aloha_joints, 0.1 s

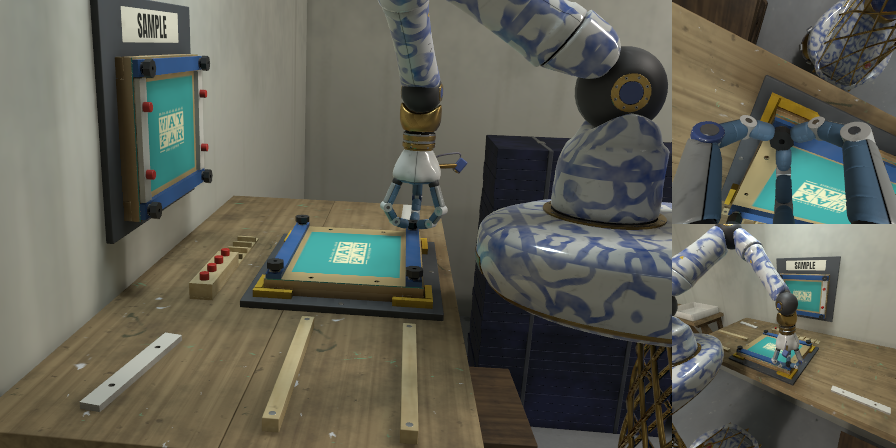R joints 2 53 -56 122 68 46 170, 316 -282 52, 0 0 -100, 7 100 0, 21, tips 0 -20 132, 14 8 131, -16 9 133. Torso joints 574. Base. Camera 327 920 384, 11 -96 -27, -99 -12 3
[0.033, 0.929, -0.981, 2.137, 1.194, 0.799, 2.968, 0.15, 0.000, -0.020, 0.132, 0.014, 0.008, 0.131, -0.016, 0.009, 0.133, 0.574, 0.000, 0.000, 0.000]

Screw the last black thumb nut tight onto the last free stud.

[0.055, 0.912, -0.953, 2.134, 1.174, 0.775, 2.805, 0.14, 0.000, -0.021, 0.132, 0.015, 0.008, 0.131, -0.016, 0.010, 0.133, 0.574, 0.000, 0.000, 0.000]
